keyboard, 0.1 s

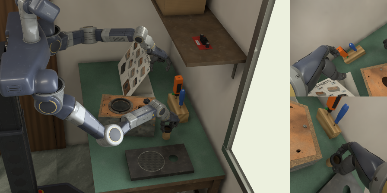R 195 1318 1402, -1 100 0, 74 0 67, 44, tips 15 18 124, 23 77 125, 6 76 125, -10 42 56, -22 42 51. L 144 1114 1647, 0 100 0, -98 0 -21, 70, tips 15 -4 124, 24 -89 125, 6 -89 125, -10 -40 66, -21 -39 60. Base. Camera 1415, 4 62 78, 100 -6 0

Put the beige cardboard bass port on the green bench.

R> f7 x15
